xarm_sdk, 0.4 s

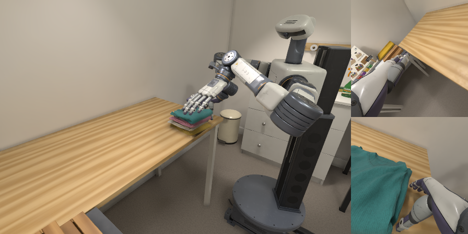R 464 -10 820, 19 24 -95, 79 -61 0, 96, tips 15 -12 123, 21 106 124, 4 106 125, -13 107 121, -28 102 104. L 442 350 997, 3 3 -100, -72 -69 -5, 30, tips 56 -104 74, 26 -144 97, 4 -153 102, -18 -145 97, -40 -123 85. Base. Camera 399 1095 1315, 20 -88 -42, -98 -22 1
right.set_servo_cartesian([464.2, -10.3, 820.5, 179.9, -17.5, 52.1])
right.set_gripper_position(850)
right.move_thumb(14.8, -12.2, 123.0)
right.move_index(20.9, 105.6, 124.2)
right.move_middle(4.2, 106.5, 125.2)
right.move_ring(-12.8, 107.1, 121.2)
right.move_little(-27.6, 101.9, 103.6)
left.set_servo_cartesian([442.1, 350.5, 996.8, -177.4, -0.2, -46.0])
left.set_gripper_position(262)
left.move_thumb(55.7, -103.9, 74.2)
left.move_index(26.4, -143.6, 96.7)
left.move_middle(4.2, -153.3, 101.8)
left.move_ring(-18.1, -144.6, 97.1)
left.move_little(-39.7, -123.3, 84.8)
base.move(0.0, 0.0, 0.0)

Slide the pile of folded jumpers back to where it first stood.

right.set_servo_cartesian([469.6, -3.1, 802.4, 179.9, -17.5, 52.1])
right.set_gripper_position(846)
right.move_thumb(14.8, -12.4, 122.5)
right.move_index(20.9, 105.6, 124.6)
right.move_middle(4.2, 106.7, 125.2)
right.move_ring(-12.7, 107.3, 121.2)
right.move_little(-27.8, 104.1, 102.6)
left.set_servo_cartesian([426.4, 349.7, 1009.1, -184.6, 0.4, -34.5])
left.set_gripper_position(264)
left.move_middle(4.2, -153.1, 101.8)
left.move_ring(-18.2, -144.5, 97.2)
left.move_little(-39.8, -123.3, 84.7)
